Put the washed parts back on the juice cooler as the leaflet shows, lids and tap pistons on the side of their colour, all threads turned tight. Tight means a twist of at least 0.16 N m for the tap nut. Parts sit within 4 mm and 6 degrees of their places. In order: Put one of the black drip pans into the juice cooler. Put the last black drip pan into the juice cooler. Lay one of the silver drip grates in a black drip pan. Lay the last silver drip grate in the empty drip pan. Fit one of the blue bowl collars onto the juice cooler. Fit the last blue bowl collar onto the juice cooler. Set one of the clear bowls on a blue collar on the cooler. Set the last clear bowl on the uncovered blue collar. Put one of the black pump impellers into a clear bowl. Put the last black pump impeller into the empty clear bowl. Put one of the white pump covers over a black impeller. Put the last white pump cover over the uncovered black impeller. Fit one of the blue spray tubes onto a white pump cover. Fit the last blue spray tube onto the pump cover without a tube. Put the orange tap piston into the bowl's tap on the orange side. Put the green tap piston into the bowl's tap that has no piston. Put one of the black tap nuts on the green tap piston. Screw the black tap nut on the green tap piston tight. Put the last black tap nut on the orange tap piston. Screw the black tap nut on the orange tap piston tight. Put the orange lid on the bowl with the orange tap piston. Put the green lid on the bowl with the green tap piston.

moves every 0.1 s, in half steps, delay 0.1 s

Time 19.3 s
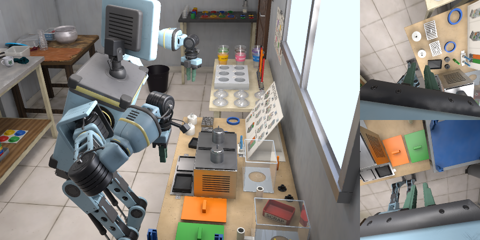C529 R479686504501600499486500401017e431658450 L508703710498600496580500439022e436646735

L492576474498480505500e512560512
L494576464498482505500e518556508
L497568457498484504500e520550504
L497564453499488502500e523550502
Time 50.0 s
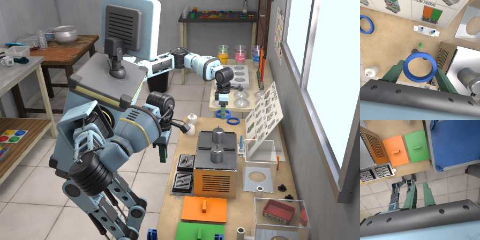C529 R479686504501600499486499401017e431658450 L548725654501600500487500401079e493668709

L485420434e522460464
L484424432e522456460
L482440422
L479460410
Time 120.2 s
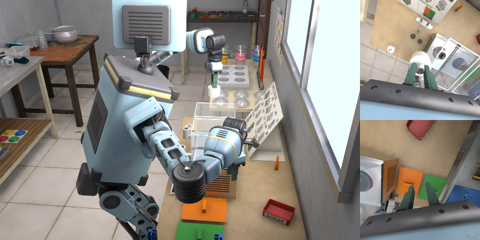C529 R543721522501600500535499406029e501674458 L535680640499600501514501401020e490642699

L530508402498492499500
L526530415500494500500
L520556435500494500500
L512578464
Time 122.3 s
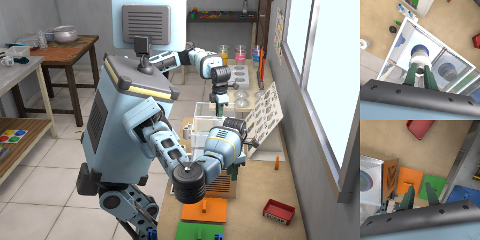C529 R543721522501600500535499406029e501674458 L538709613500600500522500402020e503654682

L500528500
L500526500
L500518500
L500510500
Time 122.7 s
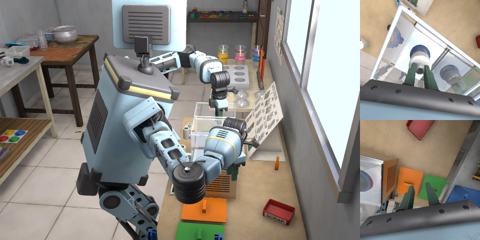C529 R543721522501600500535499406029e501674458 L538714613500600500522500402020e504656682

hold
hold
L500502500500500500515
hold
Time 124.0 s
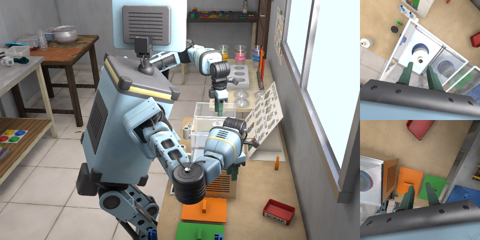C529 R543721522501600500535499406029e501674458 L538699614500600500522500402040e502648682

L467470584500510500500
L462488595500510500500
L461502599500512500500e448510584
L462510597500512500500e441512583
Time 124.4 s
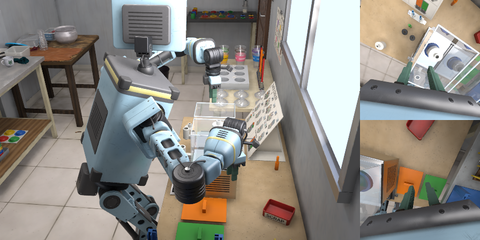C529 R543721522501600500535499406029e501674458 L531691631501600500515500401040e493646697

L462516597502512501500e437518579
L462524595501512503500e435526572
L467544584499510502500e439534563
L474564569500508500500
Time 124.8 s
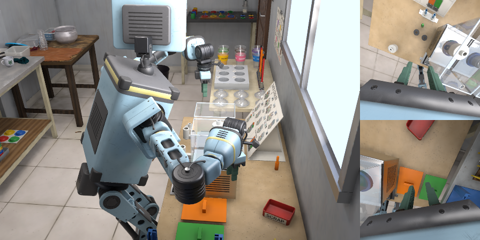C529 R543721522501600500535499406029e501674457 L522695652500600500505500400040e479650715

L477582562502506501500
L479584558502506501500
L478586556500508500500
L478586556500508500500
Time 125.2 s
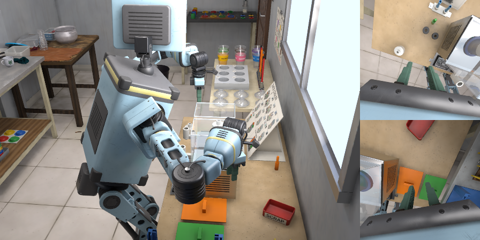C529 R543721522501600500535499406029e501674457 L517711667500600500500500400040e468661726

L478586556500506500500
L478588556501506498500e446534524
L479586556501506498500
L479586556500506500500
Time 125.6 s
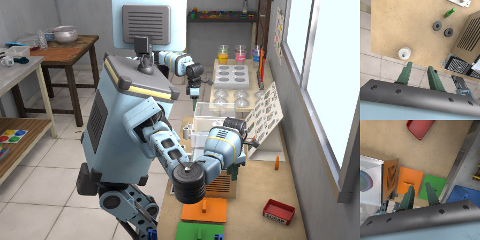C529 R543721522501600500535499406029e501674457 L511731679500600500494500400040e456670732

L477586558500506500500
L478584556500506500500
L482572547500506500500
L486552536501504498500
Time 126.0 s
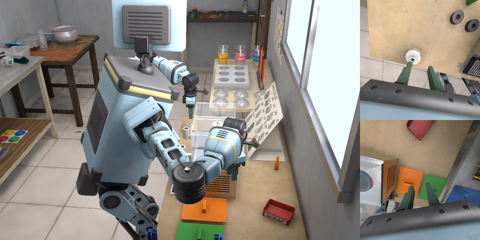C529 R543721522501600500535499406029e501674458 L507750691500600499490499401040e445678735

L492528518
hold
hold
hold
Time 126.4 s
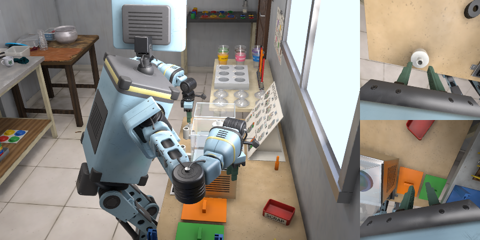C529 R543721522501600500535499406029e501674458 L505757696501600500488500401040e442680735

hold
hold
L503500499
hold
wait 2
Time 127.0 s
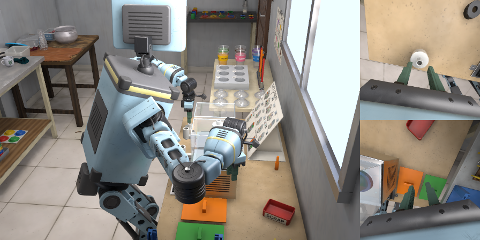C529 R543721522501600500535499406029e501674458 L505757696501600500488500401040e442680735

L500522500501502503500e509500500
L499544502
L501546503
L499536502
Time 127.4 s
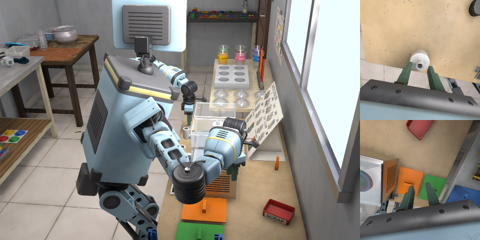C529 R543721522501600500535499406029e501674458 L505763696500600500487500401040e444681735

L500522500
L500512500500500500460
hold
hold
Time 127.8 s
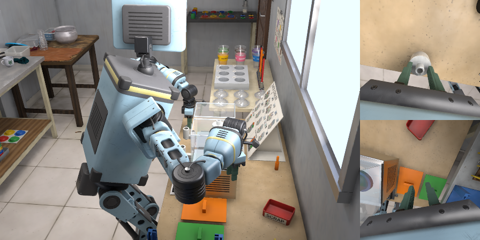C529 R543721522501600500535499406029e501674458 L505767696500600500487500401032e445684734

hold
hold
hold
L500496500
L503474499
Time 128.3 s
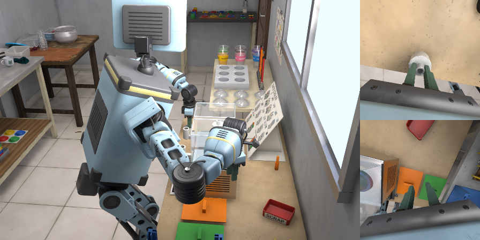C529 R543721522501600500535499406029e501674458 L505767696500600500487500401020e445684734

L508448497500494500500
L526430490500480500500
L547420482500468500500e536472494
L557414475500462500500e551468488
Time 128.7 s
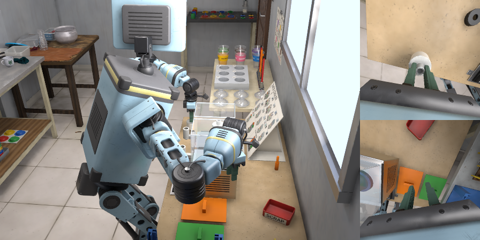C529 R543721522501600500535499406029e501674458 L509755695500600500497500400020e446681734

L561414475500458500500e552468486
L559414476500458500500e554470482
L559412476500458500500e555468479
L561414477500458500500e554466476
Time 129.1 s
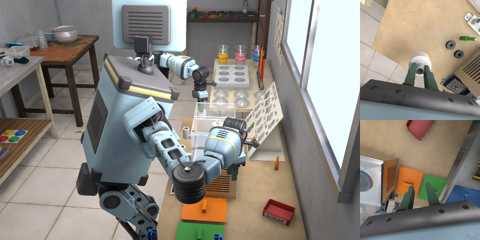C529 R543721522501600500535499406029e501674458 L522736689500600500529500404020e457674731

L561414477500458500500e553462473
L561414477500458500500
L559414476500458500500
L559412476500460500500
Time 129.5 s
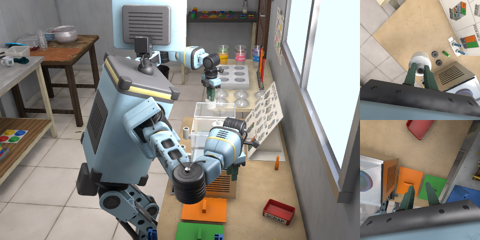C529 R543721522501600500535499406029e501674458 L536717684500600500558500418020e469666725

L561414477500460500500
L561412477501458498500e550452450
L559414476501458498500e548448445
L559414476501458498500e546448440
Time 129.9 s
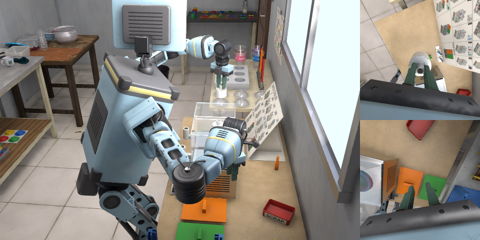C529 R543721522501600500535499406029e501674458 L549697679500600500581500441020e481656716

L558418478500460500500
L550428481500466500500
L538444484501474498500
L520472494501486498500
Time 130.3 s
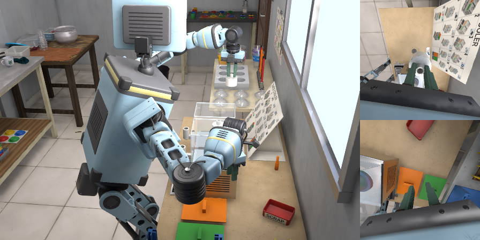C529 R543721522501600500535499406029e501674458 L561680674500600500594500466020e490646702

hold
hold
hold
hold
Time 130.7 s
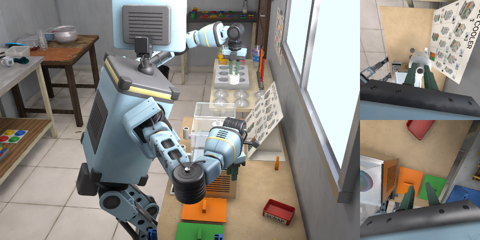C529 R543721522501600500535499406029e501674458 L562678674500600500595500469020e492645698

hold
B500500498
L500500500 B499503493
B497507486
B496510478
B495514471
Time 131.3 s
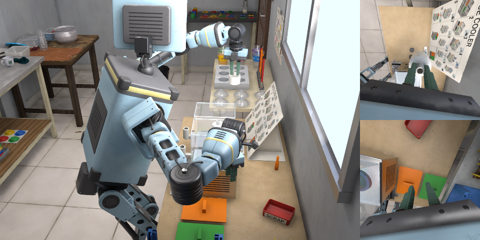C529 R541721521501600500533499406029e497674457 L563678672500600500594500467020e494645698

B494517464
B493520457
B492523451
B491526445
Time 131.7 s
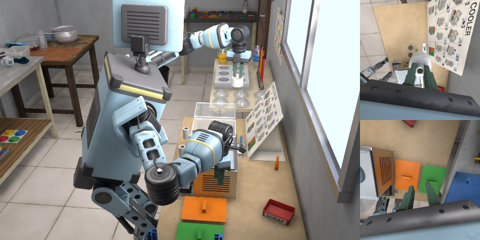C529 R528721516501600500522499403029e477675457 L566678664500600500590500457020e500645697

B490529440
B489531435
B489533431
B489535427
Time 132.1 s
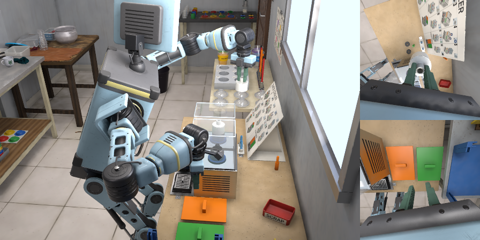C529 R504721511501600500504499400029e444675463 L570678650500600500581500441020e511645694

B489537424
B488538421
B488539419
B488539418
